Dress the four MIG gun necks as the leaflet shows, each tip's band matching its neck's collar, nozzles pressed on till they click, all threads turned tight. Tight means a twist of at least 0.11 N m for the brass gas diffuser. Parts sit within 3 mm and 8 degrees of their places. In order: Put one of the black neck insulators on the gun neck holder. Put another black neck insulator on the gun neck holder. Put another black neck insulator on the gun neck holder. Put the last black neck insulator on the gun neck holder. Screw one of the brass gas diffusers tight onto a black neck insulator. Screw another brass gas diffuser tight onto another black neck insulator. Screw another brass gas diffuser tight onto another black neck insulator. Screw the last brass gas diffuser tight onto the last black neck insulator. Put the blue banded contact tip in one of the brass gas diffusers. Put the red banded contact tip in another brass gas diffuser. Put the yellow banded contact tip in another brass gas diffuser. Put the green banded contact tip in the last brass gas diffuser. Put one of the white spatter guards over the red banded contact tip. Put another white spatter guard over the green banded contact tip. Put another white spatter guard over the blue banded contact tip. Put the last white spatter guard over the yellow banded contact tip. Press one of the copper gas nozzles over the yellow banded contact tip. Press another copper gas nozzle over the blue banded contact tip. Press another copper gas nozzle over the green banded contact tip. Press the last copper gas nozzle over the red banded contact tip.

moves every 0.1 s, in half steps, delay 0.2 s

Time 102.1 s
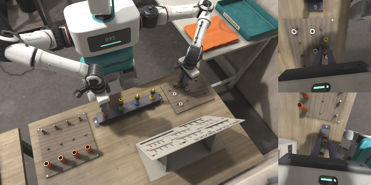C558 R460712359500600500455500589030e391615363 L568740416501600500449500586018e590665488

R431478479500492500500 L475416485501504502500
R408510472500488500500 L461412478500510500500
R398528470500486500500e395568502 L443420467500512500500
R397530468501484502500e392594499 L428434458502514499500e510472412
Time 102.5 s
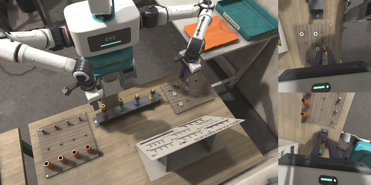C558 R449705356500600500451501587030e380615366 L565725414500600500450500587018e590663486

R397532468501484502500e399604509 L418452452503514501500e506466398
R396532466499486503500e408598525 L413464450501512502500
R397530468499486503500e418590538 L410472449498512501500
R397528468499486503500e428576549 L410472447498512501500
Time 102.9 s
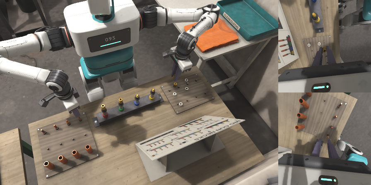C558 R427711350501600501441500581026e356634368 L548711405500600501459500591018e592658467

R396530466499486503500 L410472447499512503500
R399530467498484501500 L410472447501514502500
R405528471500484500500 L410474447500518500500
R412526472501486502500 L410476447498520501500
